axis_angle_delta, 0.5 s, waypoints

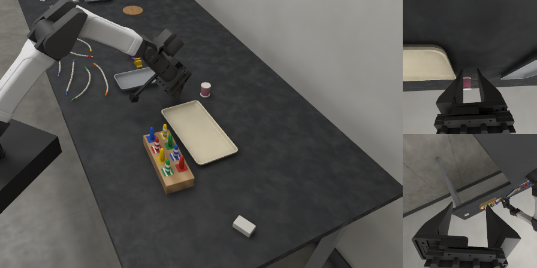R 251 -87 129, 21 69 -69, -57 66 49, 75. L 351 782 25, 31 52 -80, -86 51 -1, 32. Camera 750 -98 780, -22 69 -69, 92 38 8

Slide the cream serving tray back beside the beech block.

right position: 0.0 0.0 0.0; rotation: 0.10 -0.04 0.99 0.1
left position: 2.1 -1.2 -0.5; rotation: 0.31 -0.21 -0.93 2.6
